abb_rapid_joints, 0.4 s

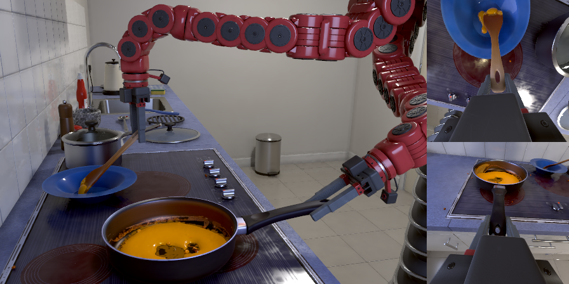R joints -87 21 -14 4 -71 -23 86, 129 529 978, 62 58 -53, 68 -73 0, 33. L joints 51 31 -14 2 1 -33 45, 636 480 1046, 0 0 -100, 93 -37 0, 29. Torso joints 787. Camera -95 1245 1315, 52 -81 -26, -84 -54 0
T_ROB_R: MoveAbsJ [-86.8,20.8,-13.8,4.3,-71.0,-23.1,86.0], vmax, fine, tool0;
T_ROB_R: g_MoveTo 33.4;
T_ROB_L: MoveAbsJ [51.2,30.8,-14.0,2.1,1.2,-33.4,45.5], vmax, fine, tool0;
T_ROB_L: g_MoveTo 28.9;
Set_torso [786.9];

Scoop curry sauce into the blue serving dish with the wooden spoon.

T_ROB_R: MoveAbsJ [-86.8,20.8,-13.8,4.3,-70.9,-23.1,86.0], vmax, fine, tool0;
T_ROB_R: g_MoveTo 28.3;
T_ROB_L: MoveAbsJ [47.9,31.5,-11.6,1.4,2.9,-33.6,44.0], vmax, fine, tool0;
T_ROB_L: g_MoveTo 0.0;
